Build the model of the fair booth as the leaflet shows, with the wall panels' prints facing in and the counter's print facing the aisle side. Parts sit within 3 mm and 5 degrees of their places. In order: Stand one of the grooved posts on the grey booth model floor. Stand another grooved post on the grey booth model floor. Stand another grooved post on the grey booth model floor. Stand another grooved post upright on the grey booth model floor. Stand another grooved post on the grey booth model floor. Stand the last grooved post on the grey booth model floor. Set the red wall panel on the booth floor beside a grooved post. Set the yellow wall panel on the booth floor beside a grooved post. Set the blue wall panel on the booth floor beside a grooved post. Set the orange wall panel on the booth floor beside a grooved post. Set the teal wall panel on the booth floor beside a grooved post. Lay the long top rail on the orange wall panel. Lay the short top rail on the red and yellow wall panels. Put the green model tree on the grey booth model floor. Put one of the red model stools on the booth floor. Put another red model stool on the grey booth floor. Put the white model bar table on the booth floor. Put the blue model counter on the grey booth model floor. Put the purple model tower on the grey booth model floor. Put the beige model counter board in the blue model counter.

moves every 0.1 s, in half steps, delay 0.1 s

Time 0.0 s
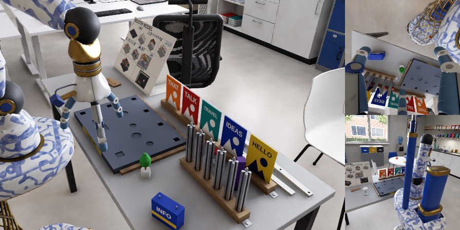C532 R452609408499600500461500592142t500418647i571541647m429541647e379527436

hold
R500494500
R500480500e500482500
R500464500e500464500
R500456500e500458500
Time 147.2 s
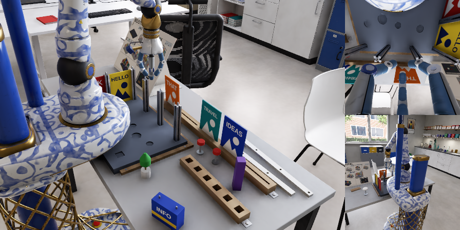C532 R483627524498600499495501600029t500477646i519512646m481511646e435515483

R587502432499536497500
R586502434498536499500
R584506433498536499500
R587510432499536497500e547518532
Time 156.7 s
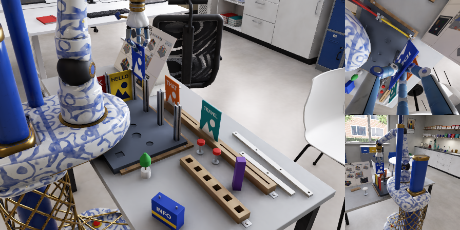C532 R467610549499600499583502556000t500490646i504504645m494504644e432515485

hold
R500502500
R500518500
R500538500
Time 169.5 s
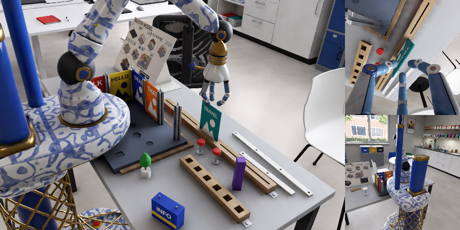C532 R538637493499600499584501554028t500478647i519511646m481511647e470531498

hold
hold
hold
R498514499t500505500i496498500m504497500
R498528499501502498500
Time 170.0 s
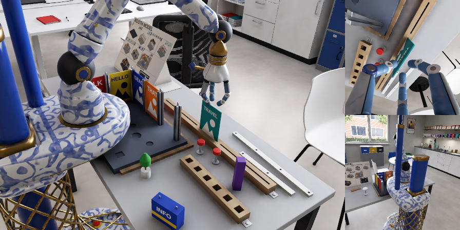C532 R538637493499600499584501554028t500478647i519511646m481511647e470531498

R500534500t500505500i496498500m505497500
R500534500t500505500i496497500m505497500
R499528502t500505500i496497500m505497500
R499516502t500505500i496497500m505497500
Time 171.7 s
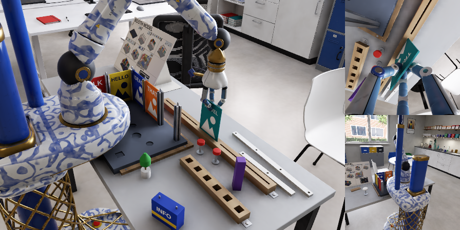C532 R538642493500600500585500553000t500491646i506505645m495505646e472532498

R456416506i477482480
R440416508498500499500
R433416509
R430418512497500501500
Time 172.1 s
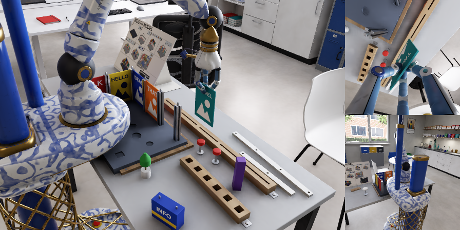C532 R529624495502600499585499553000t500491646i506505645m495505646e457522493

R431420510496500500500m524480477
R431420510
R426422511497500503500
R426432511497500503500
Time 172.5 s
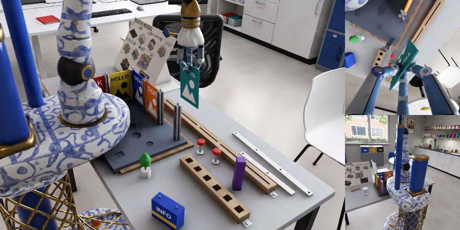C532 R514606497503600497585499553000t500491646i506505645m495505646e439515479

R433466509497500501500i478481480
R445498508497500501500
R467512506
R488514504m523480478
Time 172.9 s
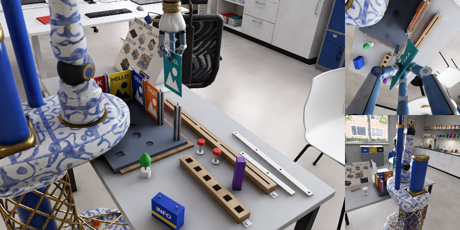C532 R499598499504600495585499553000t500491647i506504645m495505646e428514465

hold
Rt500525483i479482481
hold
R500500500
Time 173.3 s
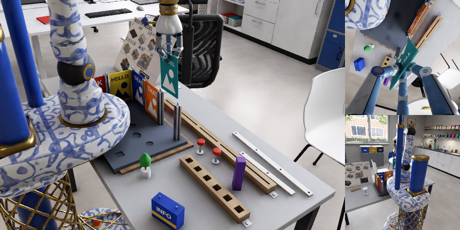C532 R498600499503600495585500553000t500491647i506504645m495504646e428514465

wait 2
R498502499498502499500
R496504500496504498500i480481482m522479479
R496510500
R498518499
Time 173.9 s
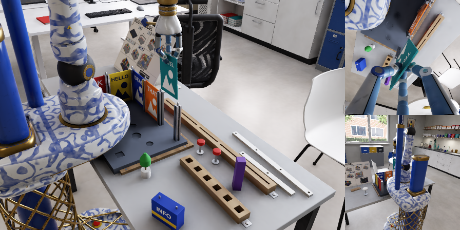C532 R497601499503600493585501552000t500491647i506504645m495504646e428514465

R501520498
R500516500
R498508504
R498504504
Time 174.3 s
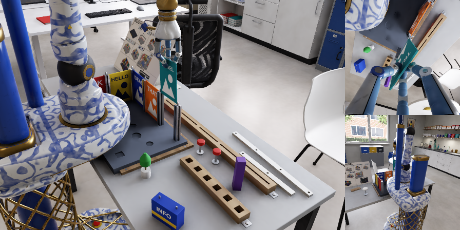C532 R497605499503600493586501552000t500490647i506504645m495504646e429514466

R498508504
R500514500
R505520493503500503500t500526482i481482483m521479479
R512522488508500508500
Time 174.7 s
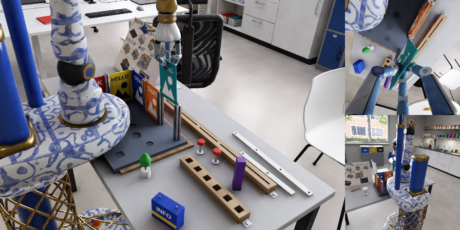C532 R497607499503600494586501552000t500490647i506504645m495504646e429514467

R508514490
R504504495
R500500500500500500500
R500500500
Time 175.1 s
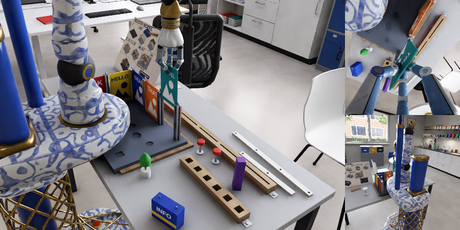C532 R498610498500600497585502552000t500490647i506504645m495504646e431514469

R500502500
R498518499t500527482i482481484m520479480
R500538500
R502560501
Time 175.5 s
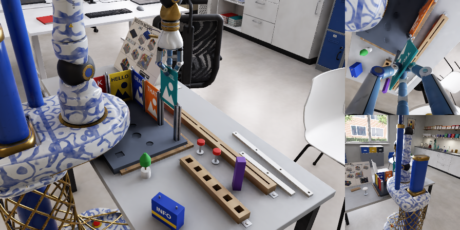C532 R498613498500600497585502552000t500490647i506504645m495504646e432514470

R500576500
R498582499
R501582498
R501574498m519478480e538514559
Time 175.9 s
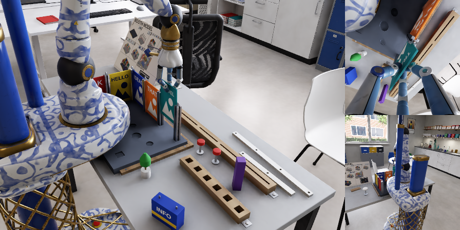C532 R498630498499600497585502552000t500490647i506504645m495504646e438515480

R500564500
R498544499
R499522497t500527481i483481484
R498508499
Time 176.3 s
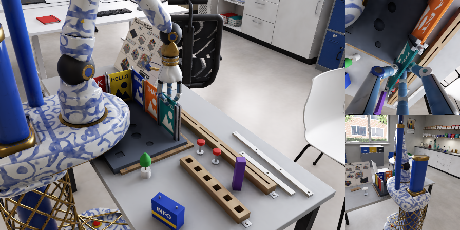C532 R498642498499600497585502552000t500490647i506504645m495504646e446518491

hold
R500502500
R500502500i484481485m518478481
Rt500521486i486488489m517486486
Rt500508496i496495497m505494496
R500500500t500499500i501500500m499500500
Rt500499500i501500500m499500500
R500498500t500499500i502501500m499501500
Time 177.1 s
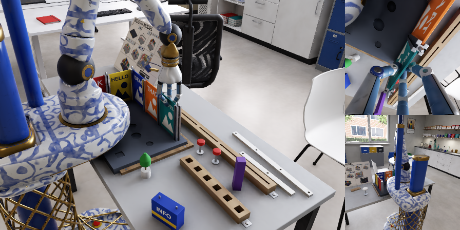C532 R498642498500600497585502552002t500489647i507504646m494505646e446518491

R500484500t500499500m498501500
R503464499t500495500i505502500m493503500
R516444493t500489499i512506500m486506499
R535436489t500484499i515508501m484508500
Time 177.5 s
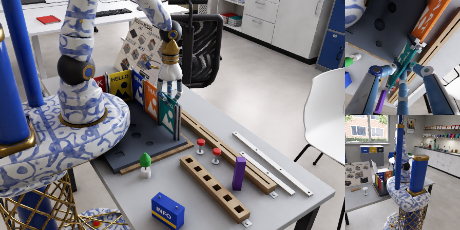C532 R499638498500600497585502552008t500486647i509506646m492506646e444517488

R564456477t500483500i517510501m483509501
R587480467499502502500t500486500i515509501m486508501
R596502466i510506500
R596516466501502498500m495503500
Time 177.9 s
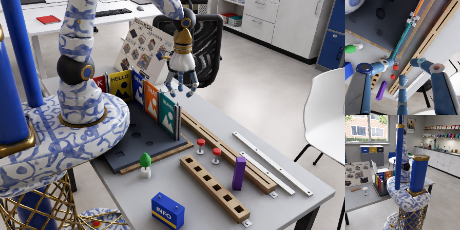C532 R511629493499600497586502551047t500467647i527515647m473515647e447518488

R593532465
R587546467
R587552469501500498500
R585552468
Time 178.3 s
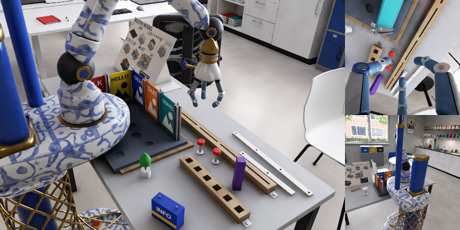C532 R532635486499600497586503551058t500463647i532519646m468518647e466527495

R585552468501502498500
R584554470
R587554469
R585552468502502496500e569576485
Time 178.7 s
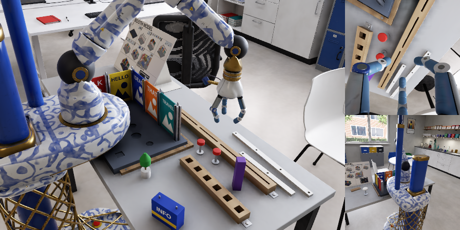C532 R550647479498600497586503550058t500463647i532519646m468518647e484541495

R584552470
R586554470
R587554469
R585552468
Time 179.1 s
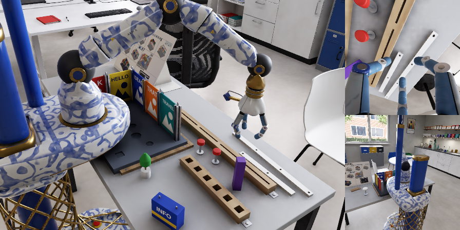C532 R569658472498600498587503550058t500463647i532519646m468518647e499559490

R571544475502502496500
R555534482
R535520489
R518512492
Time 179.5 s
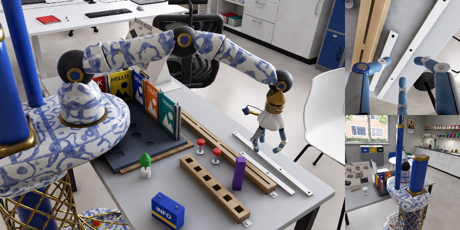C532 R584668466498600498587503549058t500463647i532519646m468518647e509581480

R508506497
R504500500
hold
hold
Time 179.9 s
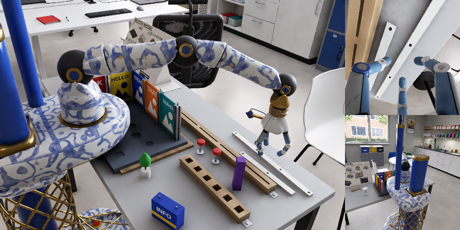C532 R587669465499600498587502549058t500463647i532519646m468518647e510586478

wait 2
R500514500t500503500i498499500m503498500
R500526500t500508500i493496500m507496500
R502534501t500512500i490494500m511494500
R502534501t500512500i490494500m511494500
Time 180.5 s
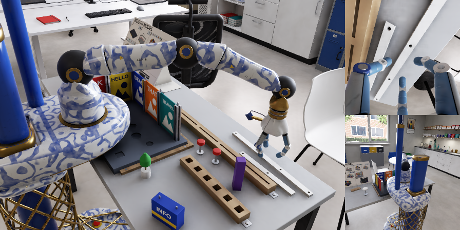C532 R587672466499600498587502549052t500466647i530518646m471517647e510587478

R500526500501498498500t500512500i490494500m511494500
R500514500t500501499i498499499m502498499
Rt500503498i496497498m505497497
R499504502t500506497i492495496m508495495
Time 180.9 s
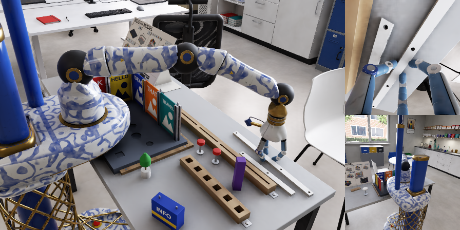C532 R587677466500600498587501550029t500478647i520512647m481511647e511591477

Rt500509497i490494496m510493495
Ri493495497m507494497
Rt500510496i495494497
Rt500509497i497494498m504494498
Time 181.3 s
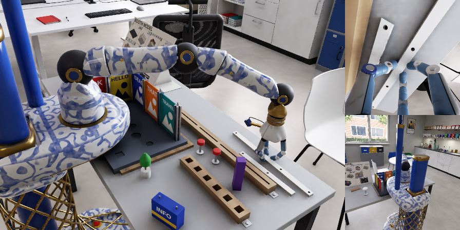C532 R587678466500600498587501550022t500478646i515510644m486510644e511591477

Rm504493498
hold
hold
Ri498493498m503492497
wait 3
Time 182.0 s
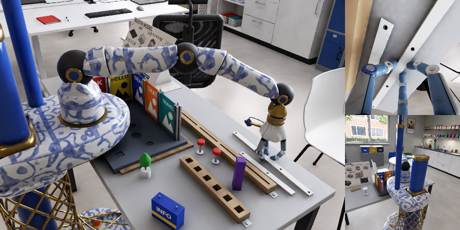C532 R587678466500600498587501550022t500478646i515510644m486509645e511591477

R500484500
R497464503
R480444511i493496497m507495496
R458436524
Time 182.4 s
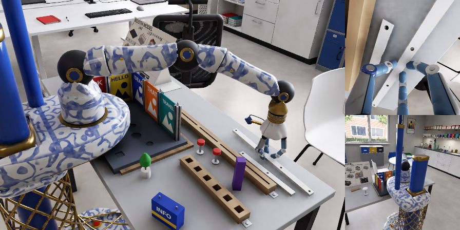C532 R587674466500600498587501550022t500478646i515509644m486509645e510587478

R437442537
R422452543499498502500e453398556
R414458547t500510496i497494497m504494497e447408554
R413458548e442416545
